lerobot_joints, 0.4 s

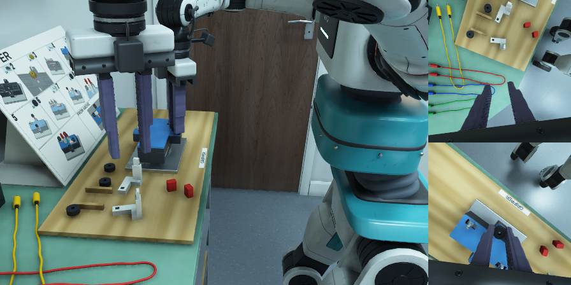R joints 94 17 -94 92 -86 87 -138, 451 -30 95, 0 0 -100, -53 85 0, 22. L joints 132 53 -124 100 -66 88 -17, 451 301 210, 0 0 -100, -84 -54 0, 34. Torso joints 373. Base. Camera 278 780 469, 9 -89 -45, -99 -11 3
{"right_j1.pos": 93.8, "right_j2.pos": 17.1, "right_j3.pos": -93.6, "right_j4.pos": 91.7, "right_j5.pos": -86.4, "right_j6.pos": 87.4, "right_j7.pos": -137.8, "right_grip.pos": 17, "left_j1.pos": 131.8, "left_j2.pos": 52.6, "left_j3.pos": -123.6, "left_j4.pos": 100.1, "left_j5.pos": -66.4, "left_j6.pos": 87.6, "left_j7.pos": -17.4, "left_grip.pos": 27, "t1.pos": 373.0, "forward.pos": 0.0, "left.pos": 0.0, "turn_left.pos": 0.0}

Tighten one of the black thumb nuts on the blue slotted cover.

{"right_j1.pos": 94.4, "right_j2.pos": 17.0, "right_j3.pos": -94.8, "right_j4.pos": 91.7, "right_j5.pos": -85.8, "right_j6.pos": 86.4, "right_j7.pos": -86.2, "right_grip.pos": 0, "left_j1.pos": 131.6, "left_j2.pos": 52.7, "left_j3.pos": -123.7, "left_j4.pos": 100.3, "left_j5.pos": -66.6, "left_j6.pos": 87.3, "left_j7.pos": -17.3, "left_grip.pos": 27, "t1.pos": 375.1, "forward.pos": 0.0, "left.pos": 0.0, "turn_left.pos": 0.0}
